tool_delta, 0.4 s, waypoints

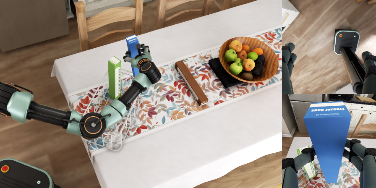R 34 1232 1109, -27 42 87, 92 -16 36, 38, tips 0 -27 145, 12 29 146, -12 29 146. L -871 1217 1154, 0 100 0, 94 0 -35, 126, tips 0 75 145, 12 -74 147, -12 -74 147. Camera 1642, 4 82 58, 100 -5 0

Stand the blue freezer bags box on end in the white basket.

R490490488504504518485t500522492i500481495m500482495 L500500500500500500500
